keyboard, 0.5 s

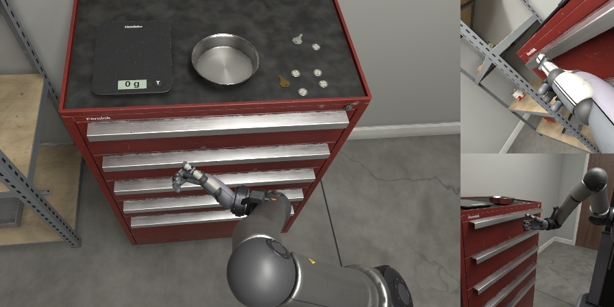R -58 720 304, -90 -7 -43, -43 8 90, 0, tips 54 81 67, 19 68 88, 4 71 93, -11 66 89. Camera 1630, 6 87 49, 100 -7 0

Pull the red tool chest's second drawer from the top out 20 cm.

> d2 f43 w21 k24 e21 j15
